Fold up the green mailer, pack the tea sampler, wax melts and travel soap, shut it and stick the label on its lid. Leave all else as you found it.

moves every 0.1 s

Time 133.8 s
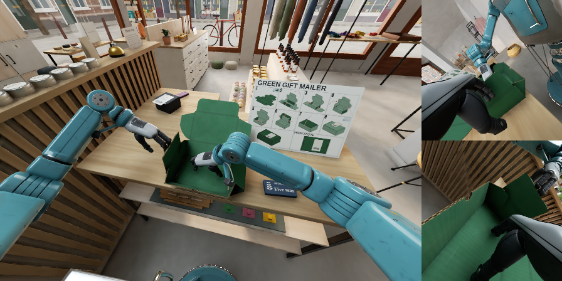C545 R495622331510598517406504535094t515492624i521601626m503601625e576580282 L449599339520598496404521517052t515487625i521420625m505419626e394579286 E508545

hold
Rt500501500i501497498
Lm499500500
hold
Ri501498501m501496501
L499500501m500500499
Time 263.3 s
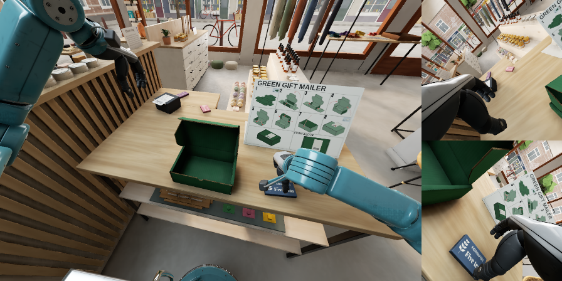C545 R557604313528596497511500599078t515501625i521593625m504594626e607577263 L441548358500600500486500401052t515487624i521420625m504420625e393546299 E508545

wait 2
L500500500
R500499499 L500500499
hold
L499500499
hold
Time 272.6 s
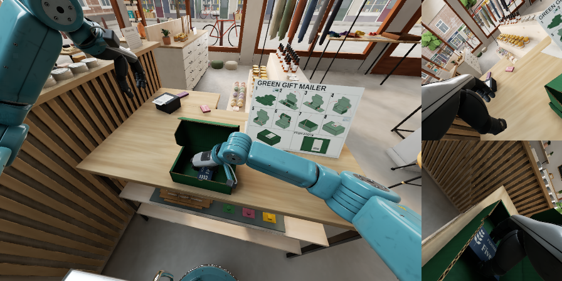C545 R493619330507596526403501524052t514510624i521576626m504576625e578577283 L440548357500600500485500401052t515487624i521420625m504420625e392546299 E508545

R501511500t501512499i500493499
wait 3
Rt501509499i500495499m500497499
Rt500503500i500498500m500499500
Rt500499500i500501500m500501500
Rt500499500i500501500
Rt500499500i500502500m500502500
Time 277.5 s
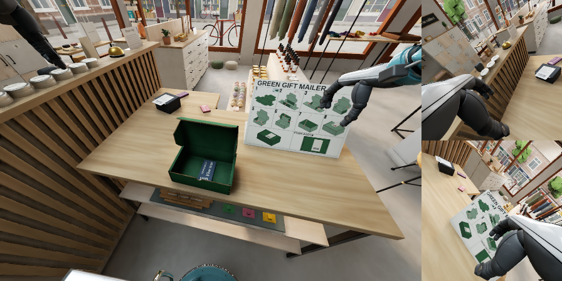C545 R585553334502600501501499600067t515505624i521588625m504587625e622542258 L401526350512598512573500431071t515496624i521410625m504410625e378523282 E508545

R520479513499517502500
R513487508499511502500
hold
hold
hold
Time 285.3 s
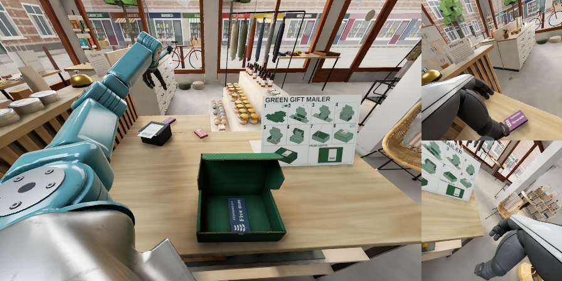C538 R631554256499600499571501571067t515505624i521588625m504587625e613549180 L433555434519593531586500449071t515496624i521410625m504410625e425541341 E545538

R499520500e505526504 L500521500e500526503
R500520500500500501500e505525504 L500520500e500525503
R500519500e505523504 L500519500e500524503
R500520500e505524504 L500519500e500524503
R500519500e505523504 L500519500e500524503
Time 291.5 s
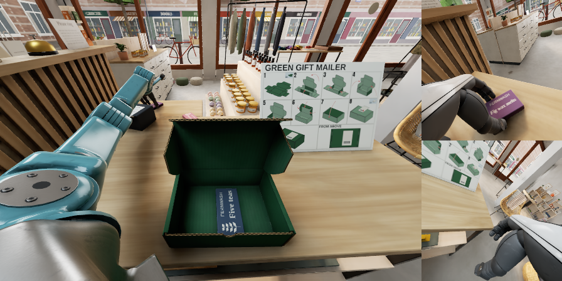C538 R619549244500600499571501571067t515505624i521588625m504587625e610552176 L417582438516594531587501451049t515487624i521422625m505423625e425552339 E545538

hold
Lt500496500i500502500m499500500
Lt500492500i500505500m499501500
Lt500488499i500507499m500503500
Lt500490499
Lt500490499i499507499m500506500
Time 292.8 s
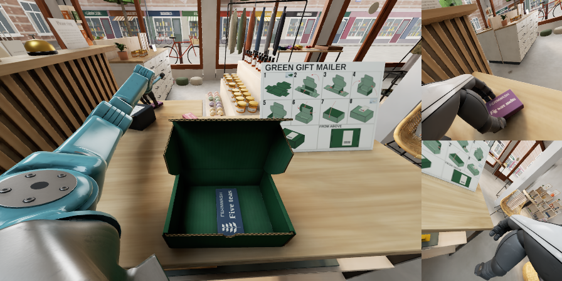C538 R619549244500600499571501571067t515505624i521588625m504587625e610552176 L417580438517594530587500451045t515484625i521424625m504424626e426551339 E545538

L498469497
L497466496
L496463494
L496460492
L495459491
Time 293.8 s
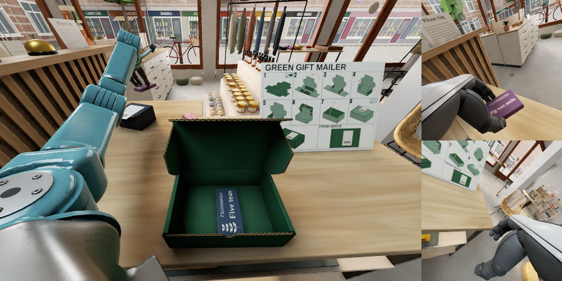C538 R619549244500600499571501571067t515505624i521588625m504587625e610552176 L415554433517594530587500451045t515484624i521424625m504424625e427540340 E545538

L503499498
L518494492
L534489485500501500500e494507498
L542488480500505500500
L541491478499510500500
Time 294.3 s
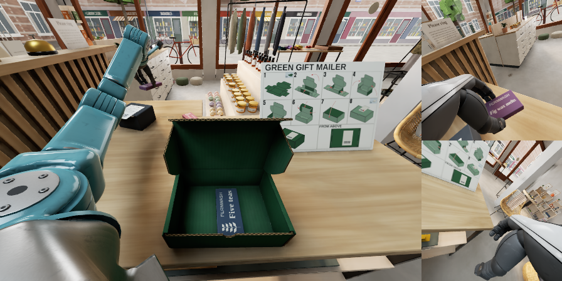C538 R619549244500600499571501571067t515505624i521588625m504587625e610552176 L426550428518594530586500448045t514485624i521425625m504424625e425543339 E545538

L536494479499515500500
L531497480499518500500
L527498482500520499500
L525499483500520499500
L525499483499520499500t501489499
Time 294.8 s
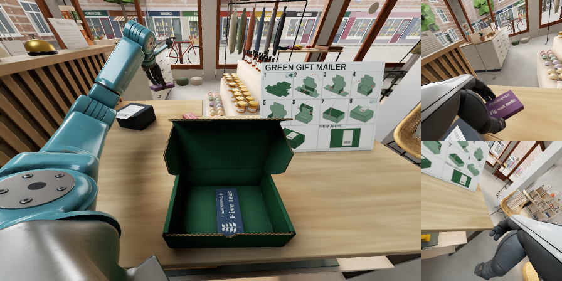C538 R619549244500600499571501571067t515505624i521588625m504587625e610552176 L442549418525594524568500427045t514485624i521425625m504424625e417546336 E545538

L525499483499520499500
L525499484500520500500
L525499484500520500500
L525499484500520499500
L525499484500520499500
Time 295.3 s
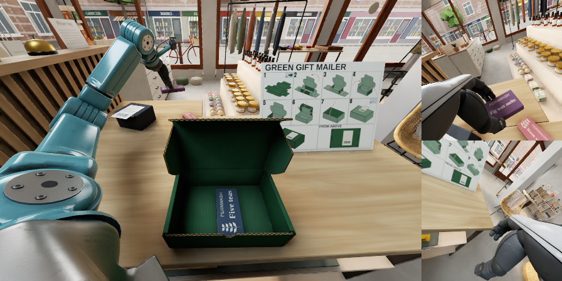C538 R619549244500600499571501571067t515505624i521588625m504587625e610552176 L456548408532594512535500406045t514485624i521425625m504424625e412546333 E545538

L525498484500520500500
L525499484500520500500e498499499
L526499484500519500500
L525499484499519499500
L526499484499520499500
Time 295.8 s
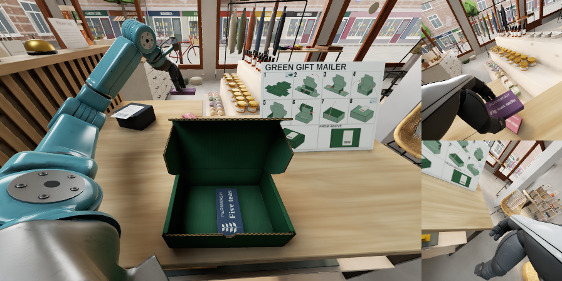C538 R619549244500600499571501571067t515505624i521588625m504587625e610551176 L470548399534594500500500400045t514485624i521425625m504424625e412547333 E545538

L526499484500520500500
L526498484500519500500
L526499484500519500500
L526499484500520499500
L526500484500520499500
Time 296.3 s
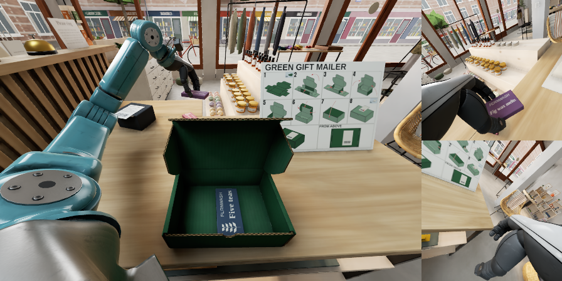C538 R619549244500600499571501571067t515505624i521588625m504587625e610551176 L483547390532594488464500407045t514485624i521425625m504424625e419550336 E545538

L526499484500519500500
L523499485500517500500
L514499491500511500500
L505500497
hold
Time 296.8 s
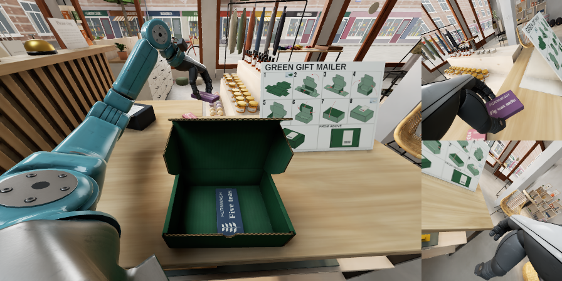C538 R619549244500600499571501571067t515505624i521588625m504587625e610551176 L492547384528594481443500418045t514485624i521425625m504424625e425551339 E545538

hold
B500499501
B497494506
B493485516
R500500499501500500500 Lt502489499 B489475527
B485466538
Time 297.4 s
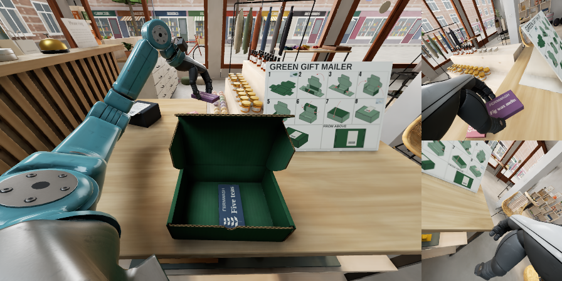C538 R619549244500600499571501571067t515505624i521588625m504587625e610552176 L492547384529594481443500418045t515485624i521425625m504424625e425551338 E545538

R500500499 B482457547
B479450554
B477445559
B476441563
B476439566
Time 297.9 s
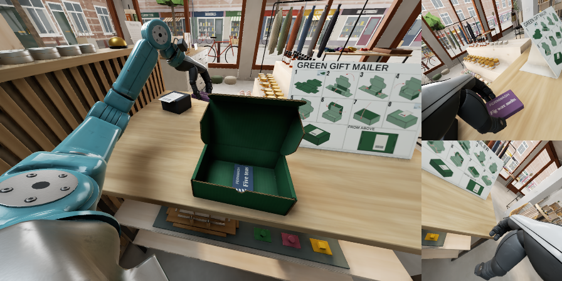C538 R619549244500600500571500571067t515505624i521588625m504587625e610552176 L492547384529594481444500417045t516485624i521424625m504424625e425551339 E545538

B475439567
B476440565
B477443562
B479447557
B481454550
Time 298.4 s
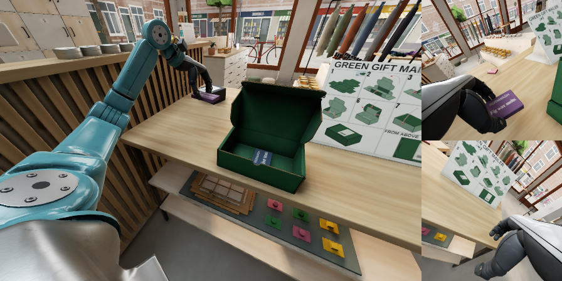C538 R619549244500600500571500571067t515505624i521588625m504587625e610552176 L492547384529594481444500417045t516485624i521424625m504424625e425552339 E545538

B483461542
Lt500489499m500504500 B487470533
B491480523
B495490512
hold
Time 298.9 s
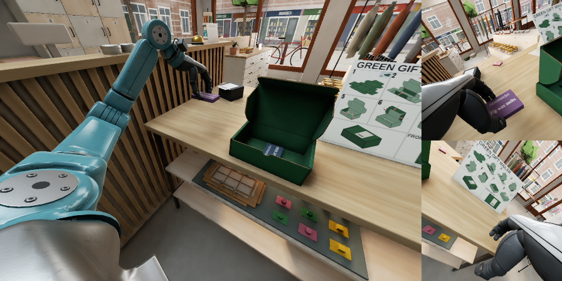C538 R619549244500600500571500571067t515505624i521588625m504587625e610552176 L492547384529594481444500417045t515485624i521424625m504424625e425551338 E545538

hold
hold
hold
hold
E493491
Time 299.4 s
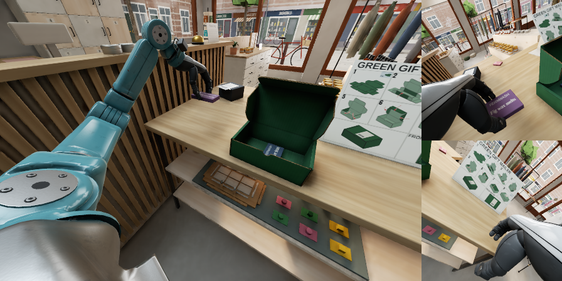C538 R619549244500600500571500571067t515505624i521588625m504587625e610552176 L492547384528594481444500417045t515485624i521424625m504424625e425551339 E545538

E474467
E450437
E431413
Lt499489499m500504499 E426407
E440424
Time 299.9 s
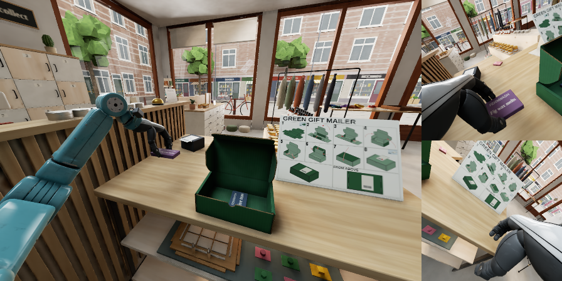C520 R611556272500600500551500586067t515505624i521588625m504587625e620558204 L454554376532594489466500406045t515485624i521424625m504424625e400558315 E530520

hold
hold
hold
hold
hold
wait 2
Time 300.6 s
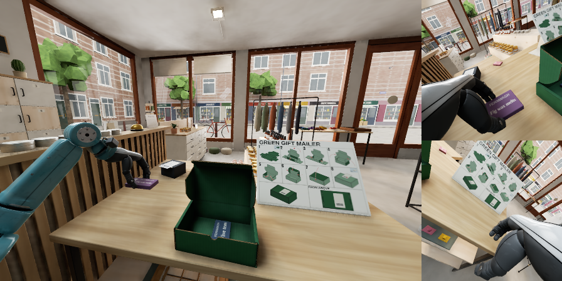C511 R605559286500600500540500592067t515505624i521588625m504587625e622562219 L436557369534594493478500402045t514485625i521425625m504424625e390562302 E523511

L507509482
L513518464
L517521456
L520520457e477501471
L526518460e489507483
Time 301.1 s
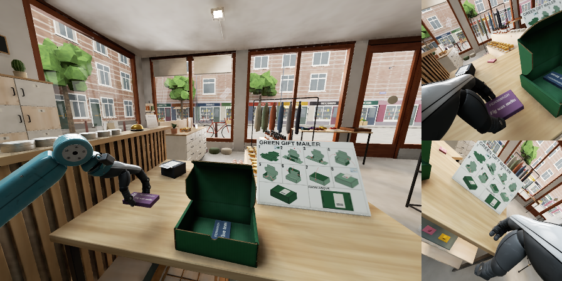C511 R605559286500600500540500592067t515505624i521588625m504587625e622562219 L442565353533594493478501402045t514485625i521425625m504424625e379563290 E523511

L532514464
L538508470
L543503476e516504520
L546500480t502489499i501506500
L548500482
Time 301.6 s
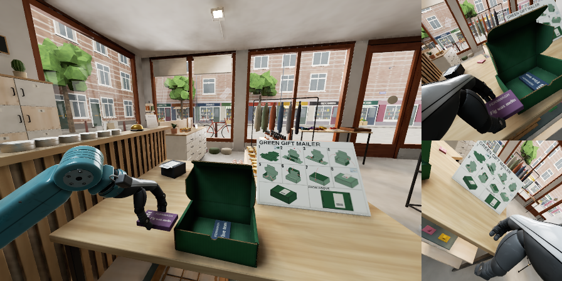C511 R605559286500600500540500592067t515505624i521588625m504587625e622562219 L462569338533594493478500402045t514485625i521424625m504424625e385567296 E523511

L549500487
L550499493
L550499497e547501531
L550500500e541491525
L545501508e536491520
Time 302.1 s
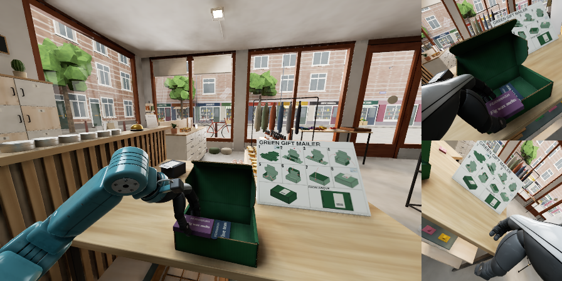C511 R605560286500600500540500592067t515505624i521588625m504587625e622562219 L488569334533594493478500402045t515484625i522424626m504424625e408569313 E523511

L539503518e534497515
L532504528e529501510
L525504533
L514503523
L504502510
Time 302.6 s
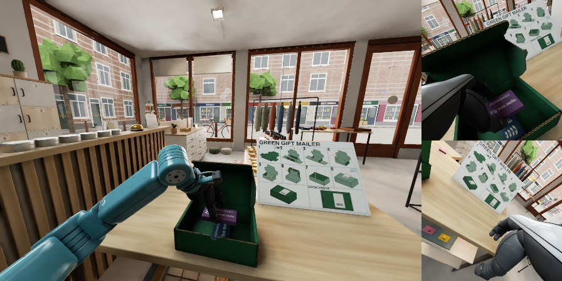C511 R605559286500600500540500592067t515505624i521588625m504587625e622562219 L504571346533594492478500402045t515484625i522424626m504424625e422568318 E523511

hold
hold
L500500500
L501506501
L502519502
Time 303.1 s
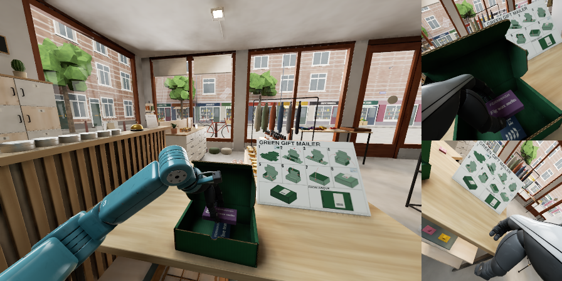C511 R605559286500600500540500592067t515505624i521588625m504587625e622562219 L504572347534594493478500402045t515484625i522424626m504424625e422568318 E523511

L502528502
L502530502
L501526502
L500521501
L500515500
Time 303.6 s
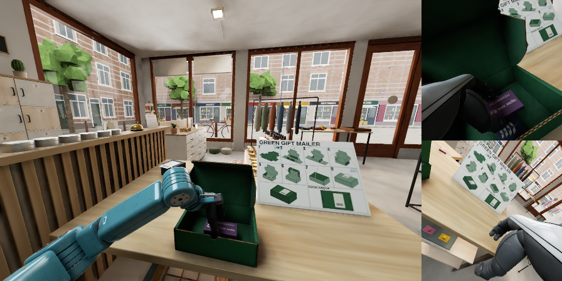C511 R605559286500600500540500592067t515505624i521588625m504587625e622562219 L505585348534594493478500402045t515484625i522424626m504424625e419576315 E523511

hold
hold
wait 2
L500500500t500491499i499505499m500504499
Lt500497500i500502500m500501500
Lt500501500i500499500m500499500
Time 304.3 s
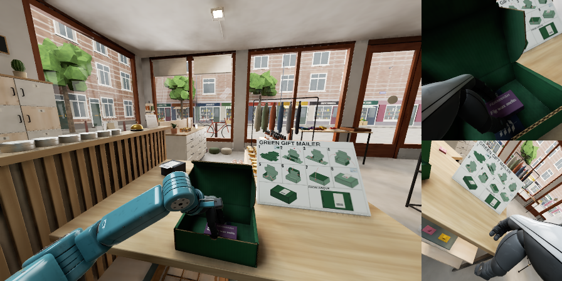C511 R605559286500600500540500592067t515505624i521588625m504587625e622562219 L505587348534594493478500402046t515485625i522424626m504424626e419577314 E523511

Lt500501500
Lt500502500i500498500m500498500
Lt500502500i500497500m500497500
Lt500505500i500494500m500495500
Lt500505500i500492500m500493500
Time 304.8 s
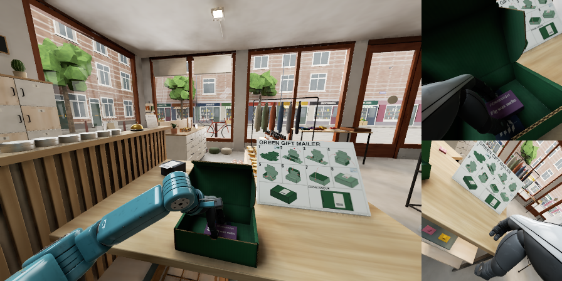C511 R605559286500600500540500592067t515505624i521588625m504587625e622562219 L505587348534594493478500402055t515489625i522419626m504419626e419577314 E523511

Lt500503500i500495500m500495500
hold
hold
hold
L499481499
L497463496
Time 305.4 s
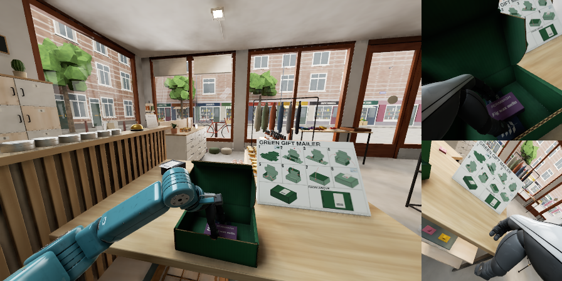C511 R605559286500600500540500592067t515505624i521588625m504587625e622562219 L504582347534594493478500402061t515491625i522415626m504415626e420575315 E523511

L492458489
L486465480e494480504
L476477472
L468488468
L458496478
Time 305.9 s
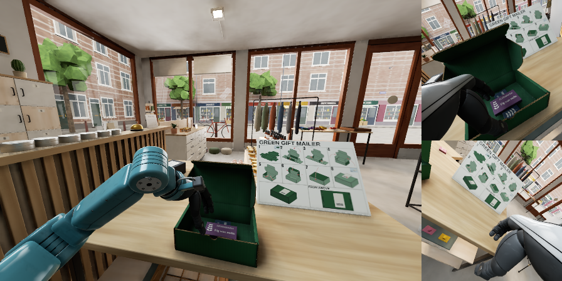C511 R605559286500600500540500592067t515505624i521588625m504587625e622562219 L493569335534594493478501402061t515491625i522415626m504415626e414568315 E523511

L450499491
L446500500500502501500
L447499504501504502500
L453496509504508505500
L461494513506511507500
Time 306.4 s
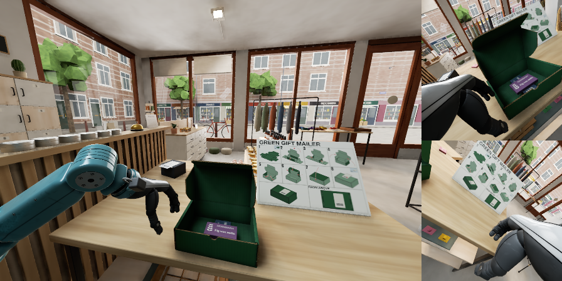C511 R605559286500600500540500592067t515505624i521588625m504587625e622562219 L467568337529596495470504405061t515491625i522415626m504415626e388563300 E523511

L477495510504509505500
L491498504
hold
hold
L491498507503506504500t500504500i499496500m500496500
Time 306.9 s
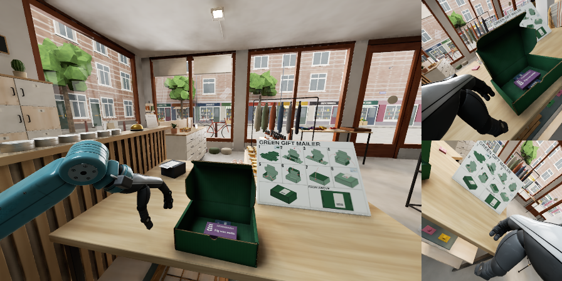C511 R605559286500600500540500592067t515505624i521588625m504587625e622562219 L462567339525597495464505407061t515491625i522415626m504415626e383561296 E523511

L482495515507512507500t500506500i499495500m500494500
L481493521508515508500
L487494524508515508500i500498499
L496496528508516509500
L502497531508516509500
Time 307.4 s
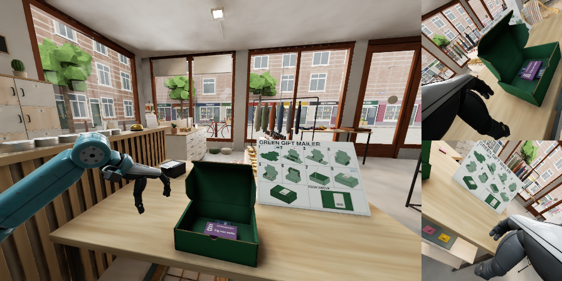C511 R605559286500600500540500592067t515505624i521588625m504587625e622562219 L455564352510599504439510422072t515497625i521410625m504409626e385561298 E523511

L507497533508515509500
L509497534508515508500
L510497534509515508500
L510497535509515509500
L510497535509515509500
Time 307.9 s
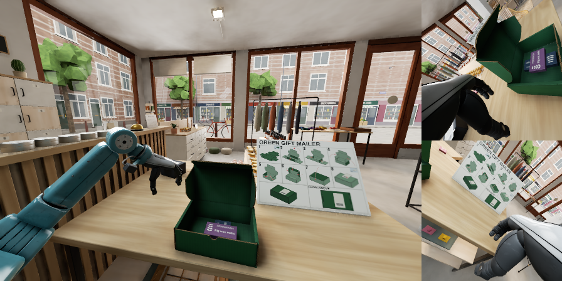C511 R605559286500600500540500592067t515505624i521588625m504587625e622562219 L460563370498598517418509443072t515497625i521410625m504409626e400562310 E523511

L510498534508516508500
L510498534508516508500
L510497534509515508500
L510497534509515509500
L509498532509514508500
